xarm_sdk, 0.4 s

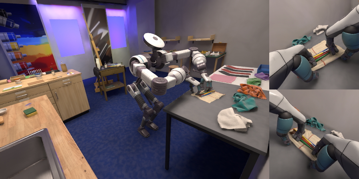R 617 92 822, 8 9 -99, 99 -8 7, 23, tips 22 36 153, 30 80 155, 6 80 155. L 657 214 822, 1 -17 -99, -92 38 -7, 21, tips 22 -37 153, 30 -78 155, 6 -79 154. Base. Camera 1107 -1068 1407, -72 57 -41, 65 76 -8
right.set_servo_cartesian([617.0, 92.4, 821.8, 175.9, -5.4, 86.0])
right.set_gripper_position(165)
right.move_thumb(21.6, 36.5, 153.2)
right.move_index(29.8, 80.2, 154.5)
right.move_middle(5.9, 79.8, 154.6)
left.set_servo_cartesian([657.1, 214.3, 822.1, -175.7, -8.5, -113.2])
left.set_gripper_position(153)
left.move_thumb(21.8, -37.0, 153.4)
left.move_index(29.8, -78.5, 154.9)
left.move_middle(5.7, -79.1, 154.2)
base.move(0.0, 0.0, 0.0)

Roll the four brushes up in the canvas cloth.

right.set_servo_cartesian([617.2, 92.5, 820.5, 175.9, -5.4, 86.0])
right.set_gripper_position(64)
right.move_thumb(21.6, 43.7, 153.5)
right.move_index(29.8, 72.5, 154.6)
right.move_middle(6.0, 71.7, 154.6)
left.set_servo_cartesian([657.6, 214.5, 820.9, -175.6, -8.5, -113.3])
left.set_gripper_position(42)
left.move_thumb(21.5, -44.8, 153.2)
left.move_index(29.8, -68.6, 154.5)
left.move_middle(5.7, -71.4, 154.3)
